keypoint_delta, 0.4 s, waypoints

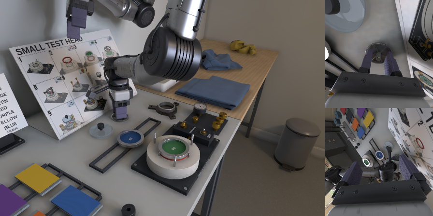R -253 149 732, 3 84 -54, -45 50 74, 94. L -132 441 745, 0 100 0, -40 0 92, 32. Base. Camera 464, 3 49 87, 100 -6 0

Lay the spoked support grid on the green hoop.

R500500500 L500499500513501470488501529 B500500500
